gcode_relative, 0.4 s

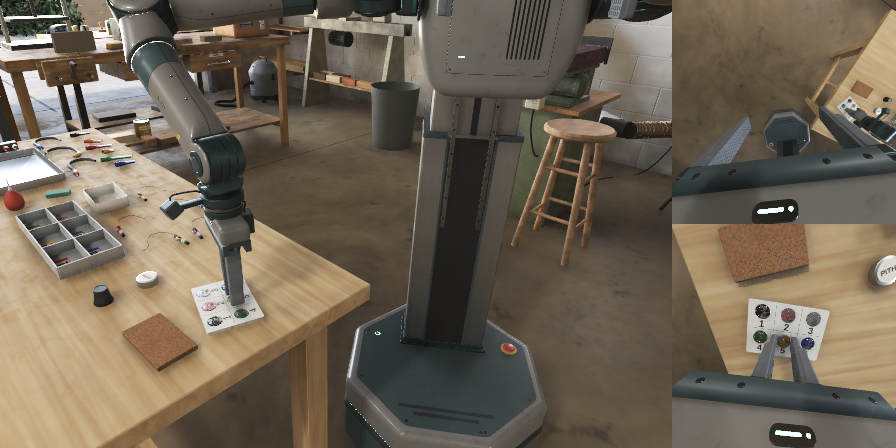R 418 -445 23, -1 0 -100, -81 -59 0, 25. L 625 -61 515, 0 0 -100, 0 -100 0, 128. Camera 1065 -150 528, -87 -14 -47, -17 99 1

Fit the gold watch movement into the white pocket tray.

T1 G91 G1 X-0.7 Y0.0 Z-3.3 A0.0 B0.0 C0.0 S19.7
